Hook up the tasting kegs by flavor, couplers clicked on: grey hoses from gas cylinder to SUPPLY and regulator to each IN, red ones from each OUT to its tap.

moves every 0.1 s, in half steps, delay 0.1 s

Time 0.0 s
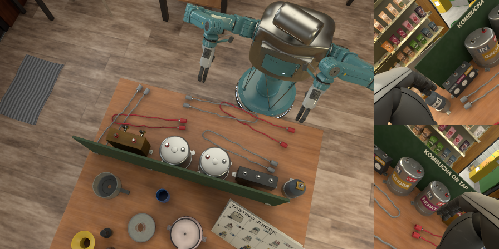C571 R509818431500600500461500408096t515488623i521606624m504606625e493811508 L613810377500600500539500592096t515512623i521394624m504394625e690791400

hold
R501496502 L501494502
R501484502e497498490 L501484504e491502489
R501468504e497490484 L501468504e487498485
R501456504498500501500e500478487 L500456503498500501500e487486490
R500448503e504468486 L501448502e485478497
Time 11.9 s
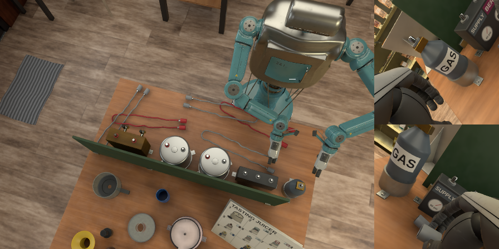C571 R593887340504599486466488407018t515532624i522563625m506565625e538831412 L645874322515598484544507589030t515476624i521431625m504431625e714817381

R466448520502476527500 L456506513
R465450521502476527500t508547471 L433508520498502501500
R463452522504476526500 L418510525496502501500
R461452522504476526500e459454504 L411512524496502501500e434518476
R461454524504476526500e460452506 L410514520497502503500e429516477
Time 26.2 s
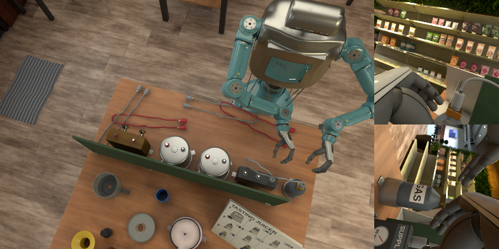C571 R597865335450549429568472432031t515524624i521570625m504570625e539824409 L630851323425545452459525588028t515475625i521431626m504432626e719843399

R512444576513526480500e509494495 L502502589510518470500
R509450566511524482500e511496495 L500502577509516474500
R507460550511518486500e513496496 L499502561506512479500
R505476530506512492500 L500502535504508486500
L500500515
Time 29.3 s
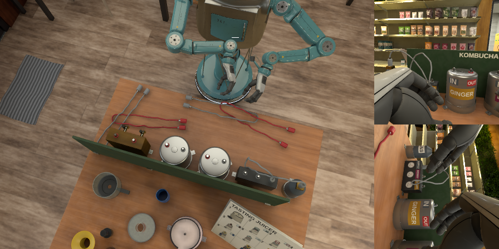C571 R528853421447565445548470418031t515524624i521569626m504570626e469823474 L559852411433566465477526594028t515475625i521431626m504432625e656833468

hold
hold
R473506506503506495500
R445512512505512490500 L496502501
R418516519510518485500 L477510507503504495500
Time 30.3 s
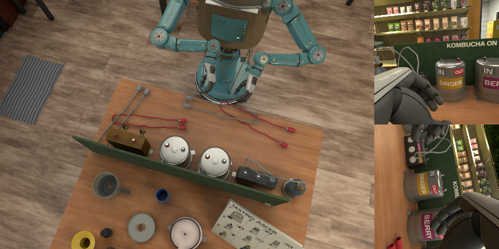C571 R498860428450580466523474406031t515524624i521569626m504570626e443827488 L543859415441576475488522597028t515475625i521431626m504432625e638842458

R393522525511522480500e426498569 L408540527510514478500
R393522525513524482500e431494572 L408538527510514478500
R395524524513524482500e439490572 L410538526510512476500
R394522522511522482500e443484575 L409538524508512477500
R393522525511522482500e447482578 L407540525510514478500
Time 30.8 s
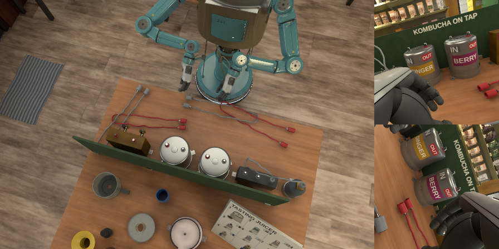C571 R470866435461591485498483401031t515524624i521569626m504570626e424824508 L519870423456589489504514599028t515475625i521431626m504432625e610847451

R391522525513524480500e456480577 L408540527510514478500
R393524525513524480500e463478573 L408540527510514478500
R396522524511522482500e471476565 L412538526508512479500
R412518519508518485500 L427532521507510481500
R434514515507512488500 L446522516504508486500
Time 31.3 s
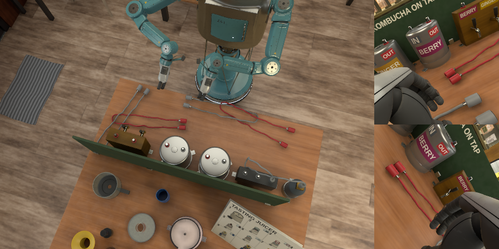C571 R442872443476597502476496403031t515524624i521569626m504570626e415819526 L496881430475597502518503598028t515475625i521432626m504432625e583845452

R465508508505506494500 L471514508
L490504503502502499500
R500500500500502500500
hold
hold
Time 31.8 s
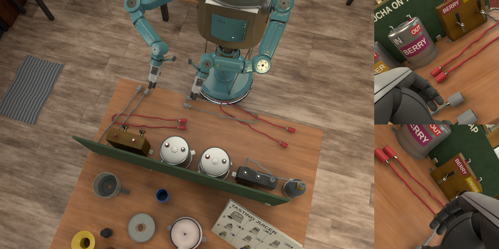C571 R435874444480598506471500404031t515524624i521569626m504570626e414818528 L490884432480598505521500598028t515475625i521431626m504432625e579844453

L485516500
R502500499 L471536502500502500500e476494505
L468550505e473484500
L476554503498502501500e479484498
L488550501e487496504
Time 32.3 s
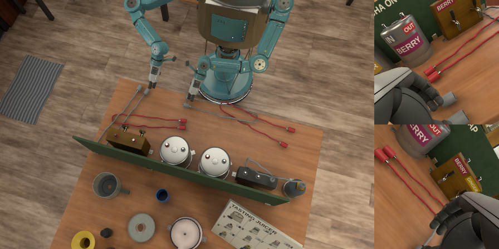C571 R435874444480598506471500404031t515524624i521569626m504570626e414818528 L485892433480598505522500598028t515475625i521431626m504432625e573842454

L498542501
L500534500
L500524500
L500512500
L502504499
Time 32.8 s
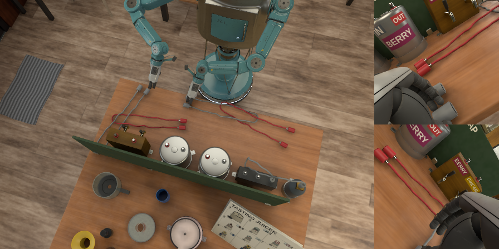C571 R435874444480598506471500404031t515524624i521569626m504570626e414818528 L484901433480598504522500597028t515475625i521432626m504432625e573844456

hold
hold
hold
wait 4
Lt500494500i500506500m500505500
hold
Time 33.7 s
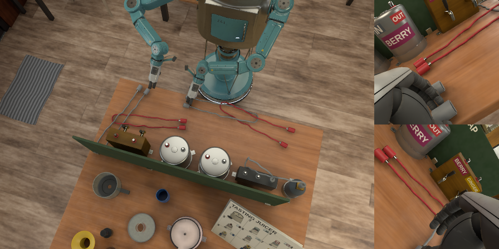C571 R435874444480598506471500404031t515524624i521569626m504570626e414818528 L484901433479598504522500597026t515474625i521433626m504433625e573844456

Lt500494500i500506500m500505500
Lt501491497i500507498m500503498
Lt503470488i499519492m500509495
Lt506454475i499530485m501515492
Lt507451470i499533482m501517492
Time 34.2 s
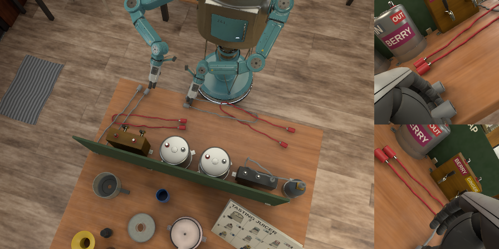C571 R435874444480598506471500404031t515524624i521569626m504570626e414818528 L484901433479598504522500597018t516470624i520437625m504437624e573844456

Li499534483
hold
Li498534482m500518492
Lt507453471
hold
L501492498
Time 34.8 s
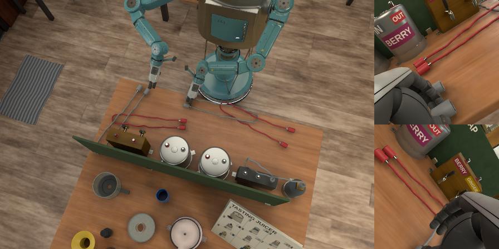C571 R435874444480598506471500404031t515524624i521569626m504570626e414818528 L484901433479598504522500597017t516469624i522436625m505436625e573844456

L505474496
L512454492496504495500
L524436489492512488500
R507502490 L532430482488518481500e521454463
R523506471 L538432481487522477500e522448462
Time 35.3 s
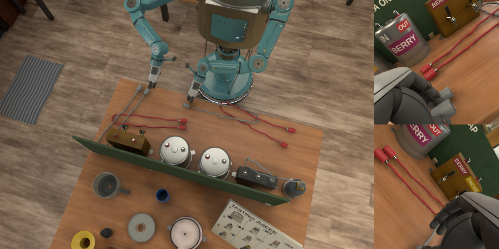C571 R435874444480598506471500404031t515524624i521569626m504570626e415818527 L488890431485599501528503596017t516469624i522436625m505436625e576838450

R540510451 L541438478486522475500e524450466
R555514438 L545442477485522475500
R569516434 L545444477485524475500
R576518439 L547444476485524475500
R581518448e550520427 L549444475484522473500
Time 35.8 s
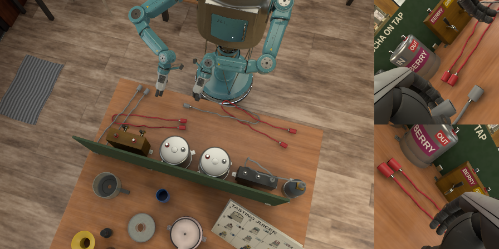C571 R449877430480598506471500404031t515524624i521569626m504570626e424825508 L501874424506599488549507587017t516469624i522436625m505436625e584825442

R585518457 L549446475484522473500
R591518468 L549448475486524475500
R594520479 L551450475486522475500e537450483
R587518490 L553452474485522475500e537448485
R570512497 L554452476485524475500
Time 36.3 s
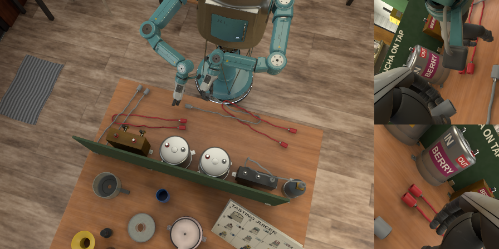C571 R473882421480598506471500404031t515524624i521569626m504570626e439831493 L515860417525592471567505574017t516469624i522436625m505436625e593812437

R544508500 L548456478487520477500
R519504501 L536464481489516482500
L524478489492510488500
hold
hold
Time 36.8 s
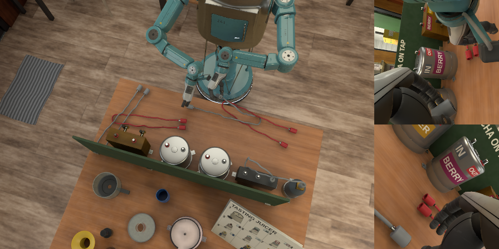C571 R481884421480598506471500404031t515524624i521569626m504570626e443833491 L525850412533584458578501563017t516469624i522436625m505436625e600806436

hold
hold
hold
R513516494500496500500
R525534486500494500500
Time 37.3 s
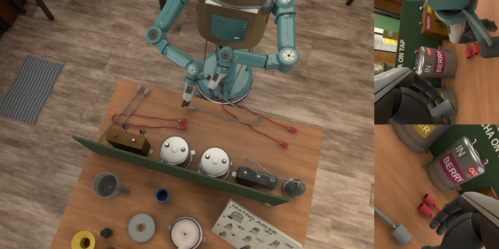C571 R481884420480598505471500404031t515524624i521569626m504570626e443833491 L525850412534584457578500563017t516469624i522436625m505436625e600806436

R527548486501494502500
R521554488500494500500e525516493
R513550494
R504542499500498500500
R500534500
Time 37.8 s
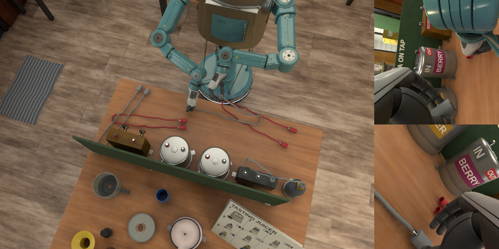C571 R486897418480598505476500403031t515524624i521569626m504570626e449838489 L525850412534584457578500563017t516469624i522436625m505436625e600806436

R500526500
R500514500
R500504500
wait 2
Rt500504500i500494500m500494500
hold
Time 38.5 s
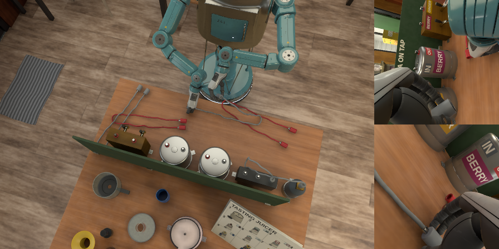C571 R486901418480598505476500403031t515524624i521569626m504570626e450839490 L525850412534584457578500563017t516469624i522436625m505436625e600806436

Rt500504500i500494500m500494500
Rt500504500i500494500m500494500
Rt500499500i500499500m500497500
Rt502519494i499487495m501494497
Rt505539483i499476489m501488494
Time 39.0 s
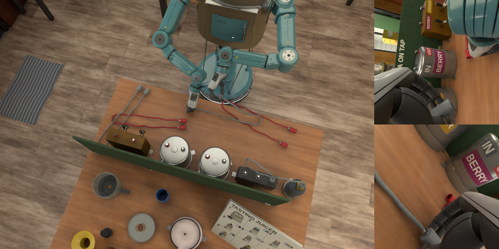C571 R486901418480598505476500403022t515526625i521563626m504562626e450839490 L525850412534584457578500563017t516469624i522436625m505436625e600806436

Rt507550471i499468483m501483491
hold
Rt507549471i496467482m500481491
hold
hold
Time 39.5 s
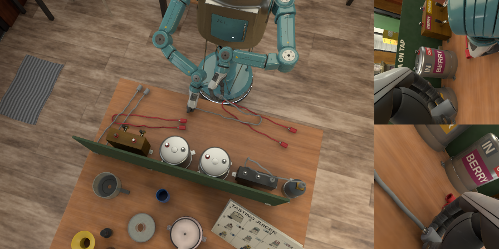C571 R486901418480598505476500403017t515529624i521561625m503562625e450839490 L525850412534584457578500563017t516469624i522436625m505436625e600806436

hold
hold
R501490502
R503472503
R503454503496502495500
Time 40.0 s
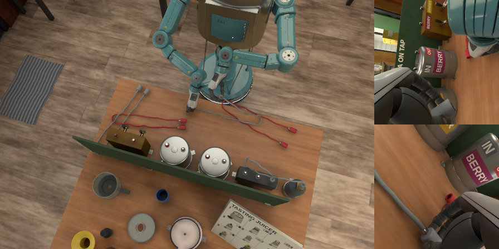C571 R486900418480598505476500403017t515529624i521561625m501561625e449839490 L525850412534584457578500563017t516469624i522436625m505436625e600806436

R506444505490506488500
R506442507486510481500e470488513
R506450505483514476500e468492520
R506456505480514473500
R506460505477514471500
